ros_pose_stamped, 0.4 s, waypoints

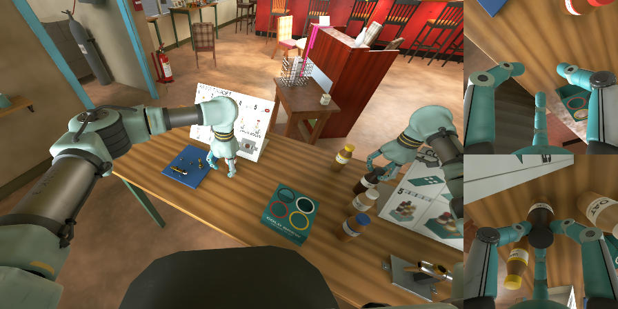R 485 -594 996, 0 0 -100, -24 97 0, 30, tips 0 -23 146, 21 11 146, -20 11 146. L 518 -10 1030, 0 0 -100, 79 -61 0, 52, tips 0 34 147, 30 -17 147, -30 -17 147. Base. Camera 107 -8 1535, 68 -4 -73, -6 -100 0
right_pose: {position: {x: 0.4847, y: -0.5942, z: 0.9960}, orientation: {x: 0.120, y: -0.993, z: 0.000, w: 0.002}}
right_gripper: {position: 0.0300}
right_thumb: {thumb_x: 0.0000, thumb_y: -0.0230, thumb_z: 0.1458}
right_index: {index_x: 0.0206, index_y: 0.0111, index_z: 0.1457}
right_middle: {middle_x: -0.0198, middle_y: 0.0110, middle_z: 0.1458}
left_pose: {position: {x: 0.5176, y: -0.0102, z: 1.0303}, orientation: {x: 0.897, y: 0.442, z: 0.000, w: 0.003}}
left_gripper: {position: 0.0523}
left_thumb: {thumb_x: 0.0000, thumb_y: 0.0343, thumb_z: 0.1466}
left_index: {index_x: 0.0296, index_y: -0.0169, index_z: 0.1466}
left_middle: {middle_x: -0.0295, middle_y: -0.0172, middle_z: 0.1466}
base: {forward: 0.0000, left: 0.0000, turn_left: 0.000}

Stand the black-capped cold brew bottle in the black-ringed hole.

right_pose: {position: {x: 0.4845, y: -0.5937, z: 1.0103}, orientation: {x: 0.120, y: -0.993, z: 0.000, w: 0.002}}
right_gripper: {position: 0.0150}
right_thumb: {thumb_x: 0.0000, thumb_y: -0.0077, thumb_z: 0.1387}
right_index: {index_x: 0.0003, index_y: 0.0009, index_z: 0.1346}
right_middle: {middle_x: 0.0002, middle_y: -0.0002, middle_z: 0.1339}
left_pose: {position: {x: 0.5173, y: -0.0099, z: 1.0305}, orientation: {x: 0.897, y: 0.442, z: 0.000, w: 0.003}}
left_gripper: {position: 0.0529}
left_index: {index_x: 0.0303, index_y: -0.0171, index_z: 0.1468}
left_middle: {middle_x: -0.0302, middle_y: -0.0175, middle_z: 0.1469}
base: {forward: -0.0001, left: 0.0000, turn_left: 0.000}
